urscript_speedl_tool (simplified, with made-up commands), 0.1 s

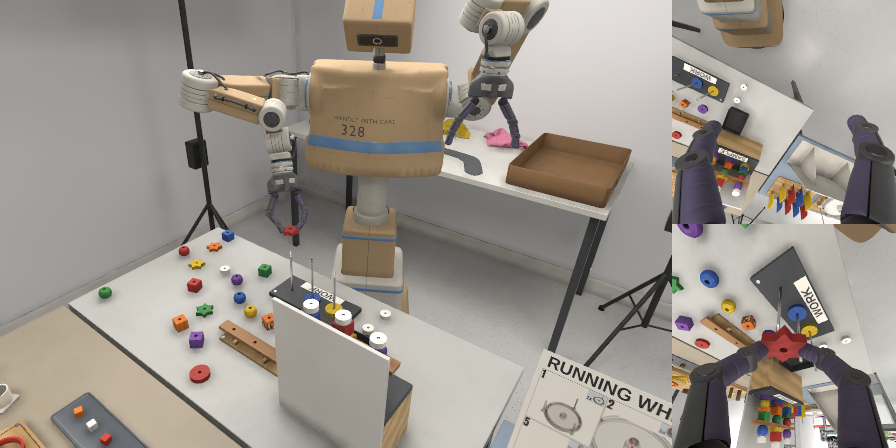R -117 626 1088, 14 90 -42, 95 0 31, 29, tips 0 -24 145, 0 22 146. L 337 346 1003, 0 100 -3, 99 0 -11, 126, tips 0 75 146, 0 -74 147. Base. Camera 1630, 1 49 87, 100 -1 0

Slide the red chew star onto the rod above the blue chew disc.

right: speedl(in_tool([-0.043, 0.014, 0.005, 0.29, 0.00, 0.61]), a=5)
right: rq_move(225)
right: set_thumb([0.000, 0.000, 0.000])
right: set_index([0.000, 0.000, 0.000])
left: speedl(in_tool([-0.002, -0.004, -0.002, 0.00, 0.00, 0.00]), a=5)
left: rq_move(0)
left: set_thumb([0.000, 0.000, 0.000])
left: set_index([0.000, 0.000, 0.000])
set_base([0.000, 0.000, 0.00])
